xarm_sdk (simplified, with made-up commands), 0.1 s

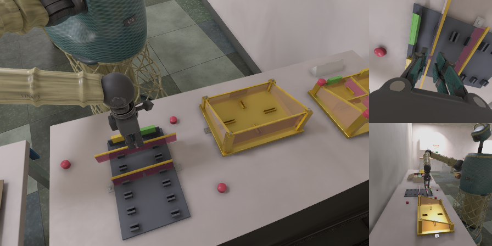R 558 -315 84, 0 0 -100, 87 -49 1, 23. Base. Camera 953 -491 736, -40 42 -82, 74 68 -1
arm.set_servo_cartesian([557.9, -314.7, 84.1, 179.7, 0.1, 60.7])
arm.set_gripper_position(175)
base.move(0.0, 0.0, 0.0)

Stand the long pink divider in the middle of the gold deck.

arm.set_servo_cartesian([558.0, -314.5, 82.0, 179.7, 0.1, 60.7])
